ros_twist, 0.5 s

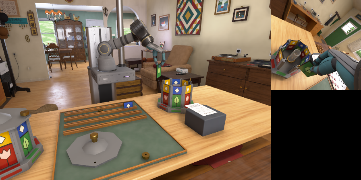R 546 160 242, 1 2 -100, 77 63 3, 0, tips 13 34 104, 17 47 105, 4 47 105. Base. Camera 1254 -265 381, -88 36 -32, 39 92 -2

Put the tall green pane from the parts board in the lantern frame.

twist: {linear: {x: -0.035, y: 0.064, z: -0.019}, angular: {x: 0.00, y: -0.03, z: 0.29}}
gripper: {position: 0.000}
thumb: {thumb_x: 0.000, thumb_y: 0.000, thumb_z: 0.000}
index: {index_x: 0.000, index_y: 0.000, index_z: 0.000}
middle: {middle_x: 0.000, middle_y: 0.000, middle_z: 0.000}
cmd_vel: {linear: {x: 0.000, y: 0.000}, angular: {z: 0.000}}
